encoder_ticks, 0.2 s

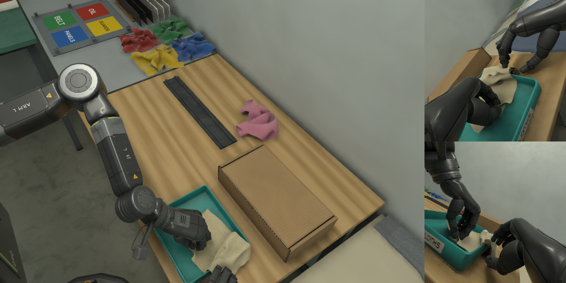R joints -18 65 -3 124 148 3 -78, 429 -251 38, 55 48 -69, 70 18 69, 30, tips 15 24 124, 21 69 125, 4 69 125, -13 69 122, -27 72 109. L joints 104 1 -116 102 46 -53 91, 434 -146 18, 9 -6 -99, -82 56 -11, 0, tips 15 -42 122, 20 -56 125, 3 -55 124, -12 -51 122, -28 -53 109. Torso joints 258. Base. Camera 282 -465 841, 36 55 -76, 84 -54 0
1838,2791,2012,3462,3728,2078,1159,30,15,24,124,21,69,125,4,69,125,-13,69,122,-27,72,109,3234,2058,733,3205,2568,1450,3086,0,15,-42,122,20,-56,125,3,-55,124,-12,-51,122,-28,-53,109,258,0,0,2048

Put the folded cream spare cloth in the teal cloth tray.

1838,2792,2011,3463,3729,2078,1160,30,15,24,124,21,69,125,4,70,125,-13,69,122,-27,72,109,3236,2059,734,3207,2570,1448,3084,0,19,-68,109,20,-40,118,4,-49,122,-12,-51,122,-28,-53,109,258,0,0,2048
